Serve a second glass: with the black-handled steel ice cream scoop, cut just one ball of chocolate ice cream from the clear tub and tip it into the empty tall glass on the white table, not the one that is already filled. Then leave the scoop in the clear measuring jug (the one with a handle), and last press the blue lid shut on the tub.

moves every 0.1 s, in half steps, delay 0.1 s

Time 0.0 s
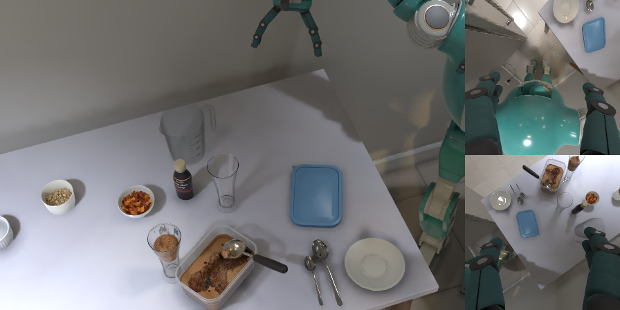C553 R512813565487590459404498527126t500425646i512574647m488574647e554793648 L621801521500600500412499547126t500575645i512426647m488426647e689762496

hold
R500508498 L500506498e492516488
R498524496502500500500e506508494 L498522496502500498500e477546467
R498540494502500498500e510520490 L496540492e467572455
R498548496502500498500e514532492 L496550494e467582455
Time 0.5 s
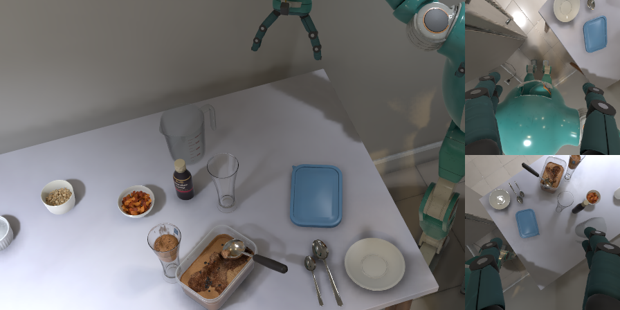C553 R512817565487591460404498527126t500425646i512574647m488574647e554794647 L621805521500600501412500548126t500575645i512426647m488426647e687766493

R500552500e514538496 L500552500500500500500e469582461
R498512490e488500492 L502500500
hold
hold
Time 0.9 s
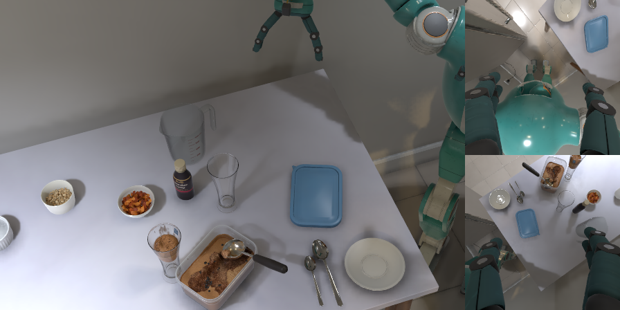C553 R513819564488591460404499527126t500425646i512574647m488574647e556795648 L621806521500600502412499547126t500575645i512426647m488426647e685771490

R498500500 L498500498
hold
hold
R500500498
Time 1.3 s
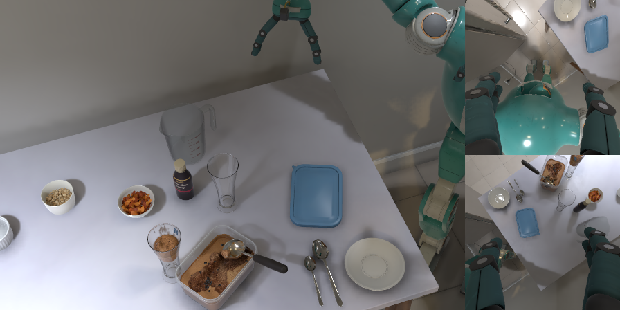C553 R512819564488591461404499527126t500425646i512574647m488574647e555795647 L620806520500600502412500547126t500575645i512426647m488426647e685771490

hold
hold
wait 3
Re484520500
R500502500e472534499
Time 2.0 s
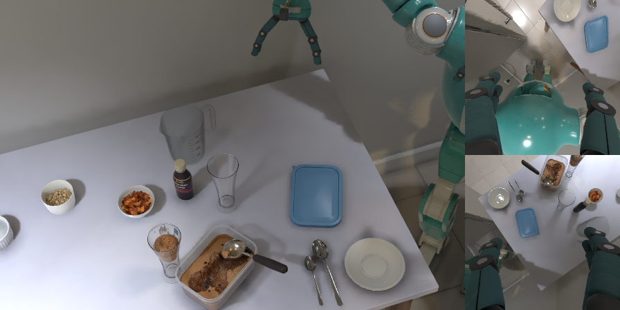C553 R512819564488591461404499527126t500425646i512574647m488574647e555795647 L620806520500600502412500547126t500575645i512426647m488426647e685771490

R498502500e472536497
Re476532497
Re476530495
Re478528493
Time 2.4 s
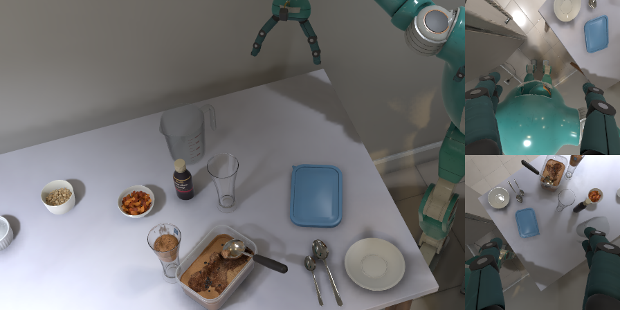C553 R512819564488591460404499527126t500425646i512574647m488574647e549802646 L620806520500600502412500547126t500575645i512426647m488426647e685771490

R500500500500500500500e480526492
Re482526492
Re482522490
R500502500e484522490
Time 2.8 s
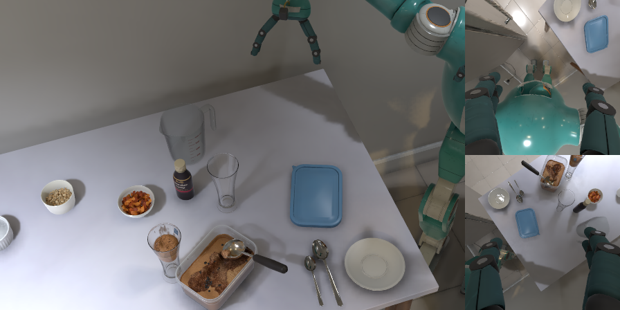C553 R512819564488591460404499527126t500425646i512574647m488574647e545808644 L620806520500600502412500547126t500575645i512426647m488426647e685771490

Re484520490
Re486520490
R498500498t500502500i500498500m500498500e488516490
R484500492498512500500t500511500i500489500m500489500e488510488
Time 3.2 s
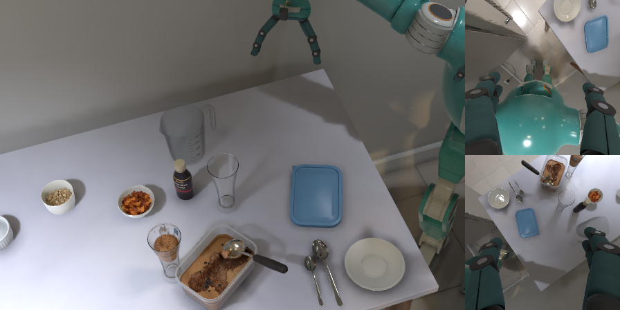C553 R512819564488591460404499527126t500425646i512574647m488574647e541812642 L620806520500600502412500547126t500575645i512426647m488426647e685771490

R466494485498526504500t500512500i500488500m500488500
R454494479498534506500t500510499i500489499m500489499
R447494477496538506500t500507499i500490499m500490499
R447492475496538506500t500506500i500491500m500491500
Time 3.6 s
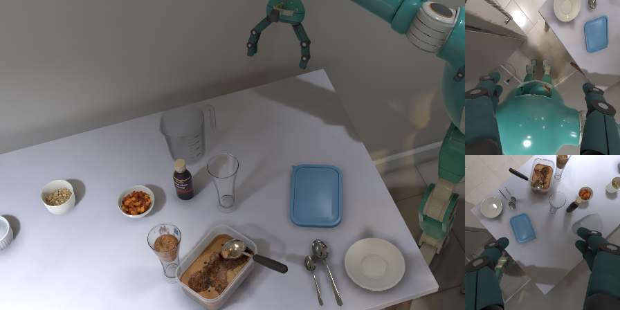C553 R505818561479590462409497542107t500437646i512561647m488561647e539812639 L620806520500600502412500547126t500575645i512426647m488426647e685771490

R449494475496538506500t500506500i500495500m500495500
R451498473496538506500t500506500i500496500m500496500
R457500469494538504500t500501501i500494500m500494500
R463504463492540502500t500498500i500499500m500499500
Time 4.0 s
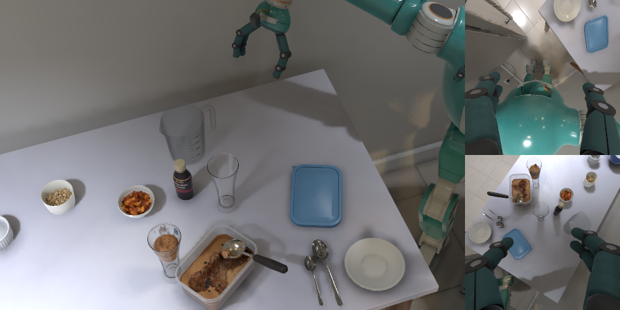C553 R495817557467588467423495563093t500444646i512553647m488553647e536810632 L620806520500600502412500547126t500575645i512426647m488426647e685771490

R467508461492540498500t500501500i500498500m500498500
R475512457492538496500t500514500i500491500m500491500
R481516452490536496500t500503500i500501500m500501500
R485520452488536494500
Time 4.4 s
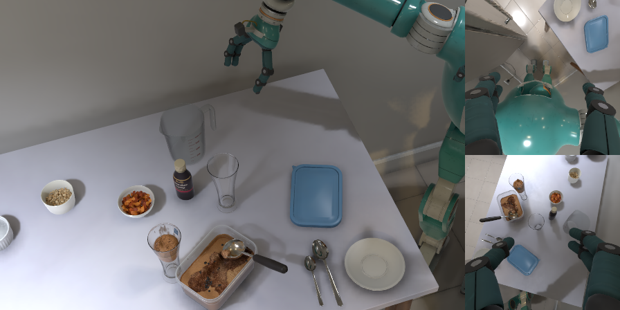C553 R487819548458587474448500585084t500448646i512548647m488548647e532807623 L620806520500600502412500547126t500575645i512426647m488426647e685771490

R487524452488538494500
R493528450490538494500
R495532448490536494500
R497536450490538496500
